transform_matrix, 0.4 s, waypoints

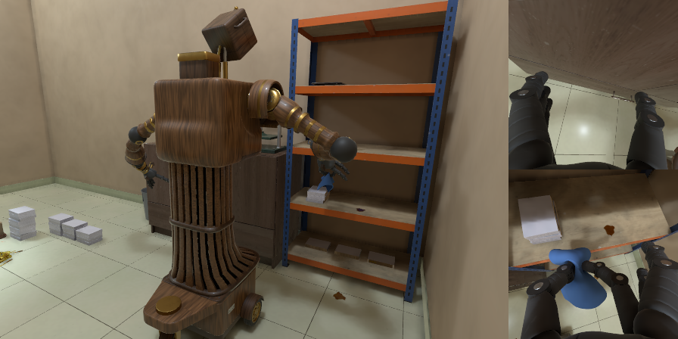R 465 -431 671, 60 -23 -77, -18 -97 16, 2, tips 0 -30 145, 23 77 145, 0 -10 141, -23 78 145. L 356 739 490, 67 -14 -73, 11 -95 28, 126, tips 0 76 145, 23 -74 147, 0 -74 147, -23 -74 147. Camera -1072 -753 1029, 87 45 -21, 47 -88 2
right matrix: 0.781 -0.175 0.600 0.465 -0.039 -0.972 -0.232 -0.431 0.624 0.158 -0.766 0.671; gripper: 0.002; thumb: 0.000 -0.030 0.145; index: 0.023 0.077 0.145; middle: 0.000 -0.010 0.141; ring: -0.023 0.078 0.145
left matrix: 0.732 0.110 0.672 0.356 0.270 -0.953 -0.138 0.739 0.625 0.282 -0.728 0.490; gripper: 0.126; thumb: 0.000 0.076 0.145; index: 0.023 -0.074 0.147; middle: 0.000 -0.074 0.147; ring: -0.023 -0.074 0.147

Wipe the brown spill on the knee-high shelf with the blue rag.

right matrix: 0.768 -0.179 0.615 0.496 -0.033 -0.970 -0.241 -0.492 0.640 0.165 -0.750 0.616; gripper: 0.000; thumb: 0.000 -0.013 0.140; middle: 0.000 -0.025 0.131
left matrix: 0.732 0.108 0.672 0.356 0.268 -0.953 -0.139 0.738 0.626 0.282 -0.727 0.490
